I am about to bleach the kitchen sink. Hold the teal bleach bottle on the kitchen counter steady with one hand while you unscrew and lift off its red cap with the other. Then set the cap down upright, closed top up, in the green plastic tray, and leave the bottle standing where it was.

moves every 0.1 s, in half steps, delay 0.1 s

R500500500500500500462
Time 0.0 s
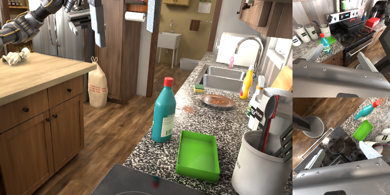C522 R496513364502595533576477560110e458468293 L450524489553538425415522452110e360534533

R496502508 L504504499
R489504522500500497500e492492506 L510512497
R483508542499504496500e493490513 L525526493498498501500
R478510559499510496500 L538540490497496503500
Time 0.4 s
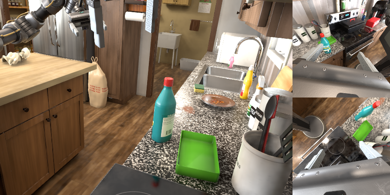C522 R495513366503595532576477560110e458468293 L452526489553538425415522451110e361534533

R478512569500522500500 L554556487495496504500
R482516573504540505500 L567570485494496505500
R489518576507564512500 L576578480494494505500
R494518572508586519500 L578578479494494505500
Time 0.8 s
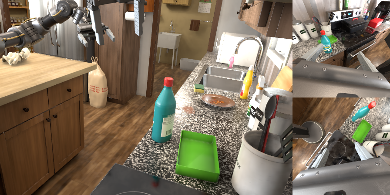C522 R491516380509595531587477544076e459467300 L463537486554537425416518449110e366539532

R497520569512604524500 L576578477494494505500
R499520570514614527500e512500560 L576580480494494505500
R507522569518618529500e508500558 L575580481495492504500
R514520566520618528500e509504559 L576580480497492505500
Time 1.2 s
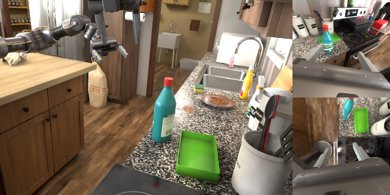C522 R491520394515594530597493476072e464468311 L478553482556536425417513445110e377547531

R519522562523618528500e509506559 L576580480497494505500
R526522558523618528500e512510560 L578580479494494505500
R530524553525616528500e509512557 L577578481494494505500
R530524550525618528500e511514555 L576580480494492505500
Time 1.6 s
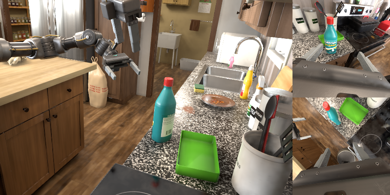C522 R495524406520593529550516415072e465469323 L493568478557536426419508442110e388554527

R531522545528616529500e510516551 L578580479495492504500
R531520539530614527500e508512545 L575578478495494504500
R531516532528608526500e510514538 L571572479495494504500
R527514524526596523500e505510532 L562560484495494504500
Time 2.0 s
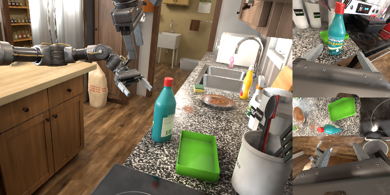C522 R501528415525593528472535410072e467472333 L508584474559535427421503438110e401561520

R519510518521578519500e502506524 L547548488
R513506513516556513500e501506514 L531532493498498501500
R505502506509532508500e503504507 L516516495498498501500
R501502502505514503500e501504502
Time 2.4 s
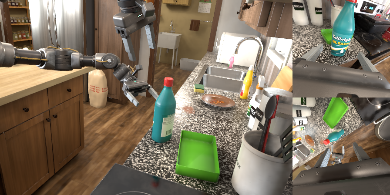C522 R505530418528592528431539439072e468473339 L516592472560534427423500437110e410564513

R500500500
hold
hold
L505502493
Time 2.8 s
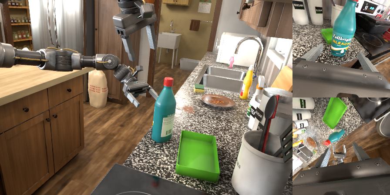C522 R505530418528592528428539443072e468474339 L517593472560534428423500436110e411565512

L515506483
L531510465
L544516449500498500500
L556520435
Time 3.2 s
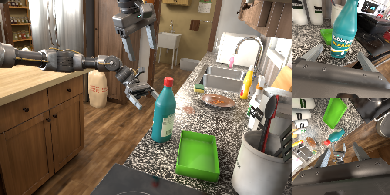C522 R505530418528592528428539442072e468474339 L520594467560534427423500436110e413565510

L559524430
L557520434502498499500
L551518439
L538514454
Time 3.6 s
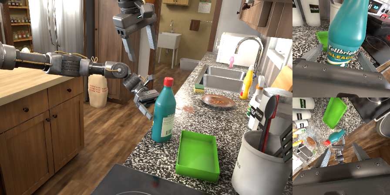C522 R505530418528592528428539442072e468474339 L530598456560534428423500436110e424567500

L525510470500498500500
L511504488
hold
hold
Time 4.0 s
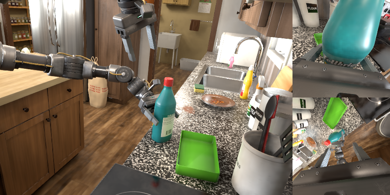C522 R505530418528592528428539442072e468474339 L536600449561534429424500435110e429567493

L500498500500500500460
L500500500500500500460
L499500498500500500460
L500500500500500500460
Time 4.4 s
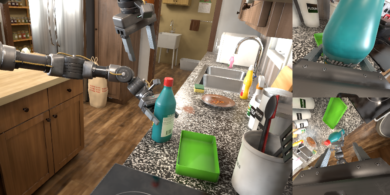C522 R505530418528592528428539442072e468474339 L536600449561534429424500435096e429567493

L500498500500500500460
L500498500500500500490
L500496500500500500490
L500486500500500500490
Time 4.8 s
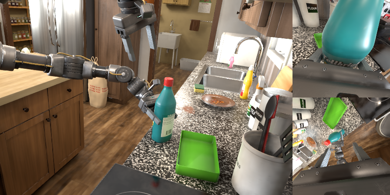C522 R505530418528592528428539442072e468474339 L536600449561534429424500435087e429567493

L500472500
L500458500
L497458500
L497468500
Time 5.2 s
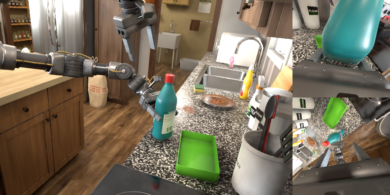C522 R506531418528592528428539442072e468474339 L536596449561535429424500435087e429565494

hold
hold
hold
hold
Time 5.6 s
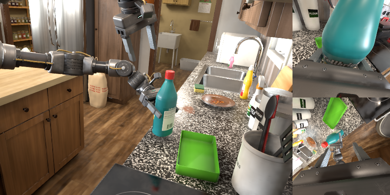C522 R505530418528592528428539442072e468474339 L536593449561534429424500435087e429563494

hold
hold
L496494498
L496494498
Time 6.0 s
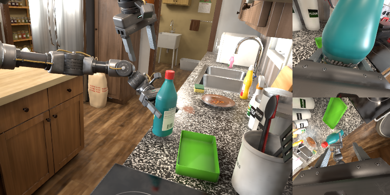C522 R505530418528592528428539442072e468474339 L536593449561534429424500435087e429563494

hold
hold
R499500498503510503500 L494496492
R500504497505524509500 L488496482
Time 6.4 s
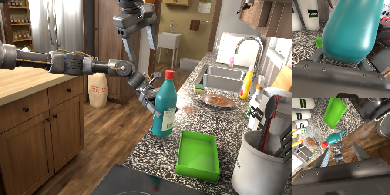C522 R506530418528592528428539443072e468474339 L536593449561534429424500435087e429564495

R503508497510544515500e501502507 L478496463
R506512498513560520500e503504507 L469496445
R507516497517576525500e506506508 L457496424
R511520494520586528500e510512510 L451496411
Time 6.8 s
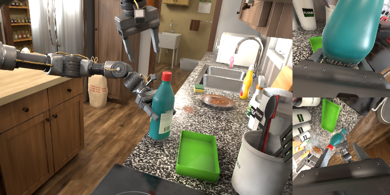C522 R507532418526593526410533472072e469474340 L532593441561535429424500435087e426567497

R511524494520594528500e509512511 L449498405
R512528496521600529500e510514512 L448498403
R512530496520598528500e510512512 L452502415
R510530497518594526500e512516511 L458506426
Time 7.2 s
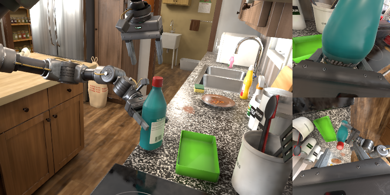C522 R509537417524594523405517528072e471477342 L523593425561535429424500435087e422575498

R509530495516586523500e517520512 L472518448
R507526497512576518500 L483530470
R506522498508558514500 L493530488
R504516499506540511500 L496520495
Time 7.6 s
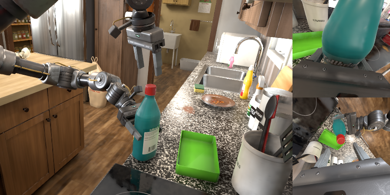C522 R511543416521596519440497580072e474480344 L517598414561534429424500435087e421580496

R500508500504522505500 L498508501
hold
hold
hold
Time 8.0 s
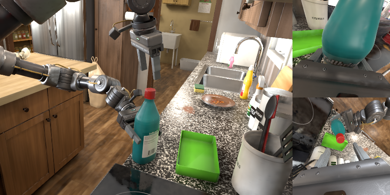C522 R512545417520596519452493588072e475483346 L517600414561534429424500435087e421582495

hold
hold
R499498498
L498498501
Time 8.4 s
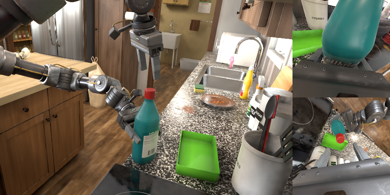C522 R512545417520596519452493587072e475483346 L517600414561534429424500435087e421582495

hold
R497498500
hold
hold
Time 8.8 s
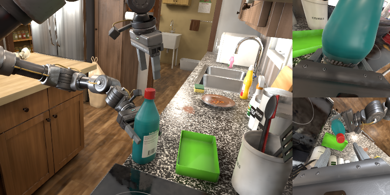C522 R512545416520596519452493587072e475482345 L517600414561534429424500435087e421582495

R500508500497500505488
R501518502490500510500e489502532
R504532505484500518500e479508560
R504540505479500522500
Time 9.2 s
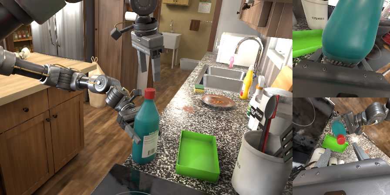C522 R512547416516598515452494588064e475483348 L517600414561534429424500435087e421582495

R504546505478500523500
R502548506481500521500e475540594
R501546504487500513500e488530556
R500544500e507520518
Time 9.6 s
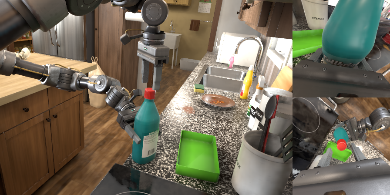C522 R513556418501600501453499588060e470489365 L517600414561534429424500435087e421582495

R500536497e516512495
R500526497
R500514500
hold
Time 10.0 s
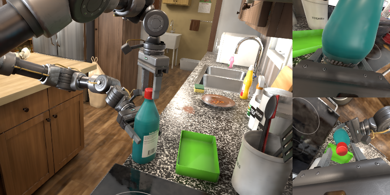C522 R513563418500600500453500588060e472492367 L517600414561535429424500435087e421582495

hold
R499498498500500500460
R499498498500500500460
R499498498500500500460
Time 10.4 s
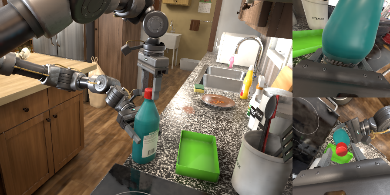C522 R513563418500600500453500588053e472492367 L517600414561534429424500435087e421582495

R500498500500500500460
R499498498500500500465
hold
R499500498500496500500
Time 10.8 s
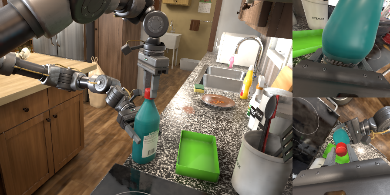C522 R513563418500600500453500588035e472492367 L517600414561534429424500435087e421582495

R499500498500480500500
R500500500500458500500
R500500500500430500500
R500500500499410498500
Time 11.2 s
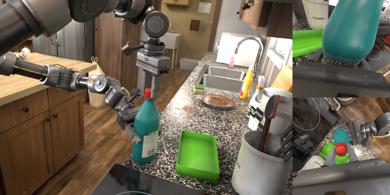C522 R513563418500600500438500579035e472492366 L517600414562535430425500434087e421582495

R499500498499394498500e495488497
R499500498500388500500e499496498
R499500498500384500500e501500502
R499500498500382500500e500500503
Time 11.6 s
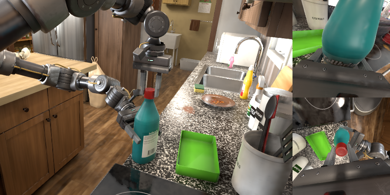C522 R513563418500600500402500519035e471489366 L517600414561534429424500435087e421582495

R497500500500384500500e501502504
R497500500498384501500
R497500500498384501500e497498503
R497502500498382501500e500500500
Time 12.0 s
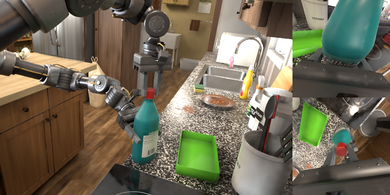C522 R513563418500600500417500444035e470489366 L517600414561534429424500435087e421582495

R497502497498384501500e501504502
R497502497498384501500e500502503
R497502497498384501500e500502503
R496502498497382500500e498500504
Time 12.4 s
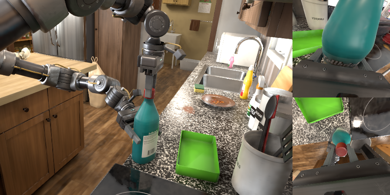C522 R513563418500600501481501402035e471489365 L517600414561534429424501435087e421582495

R496502498497382500500e498500504
R497504497497382500500e498500504
R497504497497384500500e498502504
R499504496497384500500e498502504
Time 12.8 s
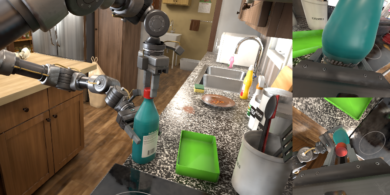C522 R513562418500600501557501418035e471489365 L517600414561534429424501435087e421582495

R499504496497384500500e498502504
R500504497497384500500e498502504
R500504497497384500500e498502504
R500504497497382500500e498502504
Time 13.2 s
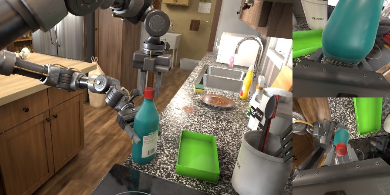C522 R513562418500600501598500482035e470489365 L517600414561535429424501435087e421582495

R499504496497382500500e498500501
R500506497499382498500e498498501
R500506497499384498500
R500504497499392498500e492490499
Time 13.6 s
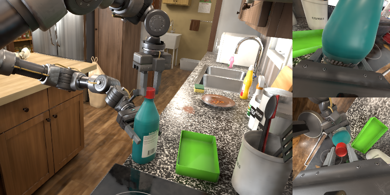C522 R513562418500600501587500550035e470489365 L517600414561535429424501435087e421582495

R500498497499428498500
R500488497498468501500
R500474497
R499462498500500500500
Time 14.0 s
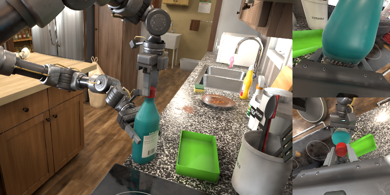C522 R513562418500600500551500586035e468487365 L517600414561535429424500435087e421582495

R497458500
R499462498
R500476500
R500490500
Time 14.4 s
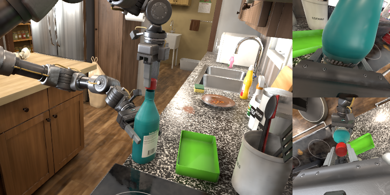C522 R513554418500600500551500586035e465484366 L517600414561534429424500435087e421582495

hold
hold
R516500495500512490500
R537502491499526480500
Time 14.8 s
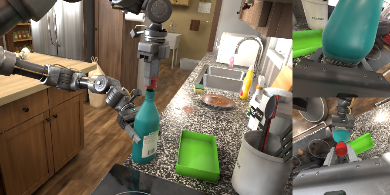C522 R513553418500600500552500586035e464484367 L517600414561534429424500435087e421582495

R558508487500542472500
R572514484502552468500e528530503
R580522482508562468500e543542499
R585530481514570473500e547548495
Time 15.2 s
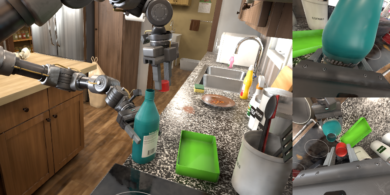C522 R523555416516599499570489571035e467486367 L517600414561534429424500435087e421582495

R585540481521578481500
R582550483527582489500
R574562487532584498500
R567572490532584505500
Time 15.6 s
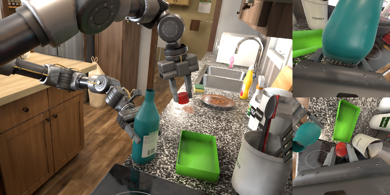C522 R541564412528596499594472518035e476497367 L517600414561534429424500435087e421582495

R555580492532584511500
R543586493531584513500
R531586493528580516500e524582511 L500494500
R523586494525576516500e521576507 L500486500
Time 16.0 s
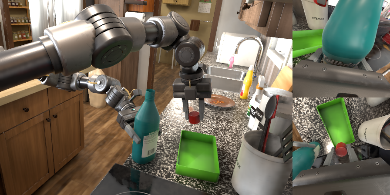C522 R551580410522597505589482458035e483514370 L517600414561534429424500435087e421582495

R513580494520568512500e520560497 L500476500
R506574495518562509500e521550488 L497466500
R502558496514550504500e521532478 L497466500
R499544496510536502500e520516471 L497472500
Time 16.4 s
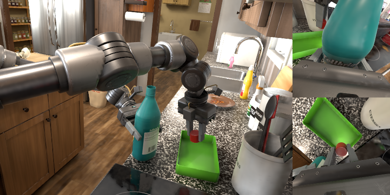C522 R554595409517598510562497422035e487527370 L517596414561535429424500435087e421580495

R496522498506520501500 L499484498
R497506500
hold
hold
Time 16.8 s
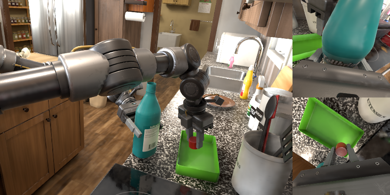C522 R554600409518598511552500414035e490529365 L517594414561534429424500435087e422579496

hold
R500510500 L502496509
R500526500 L507496518
R503552503 L517496537
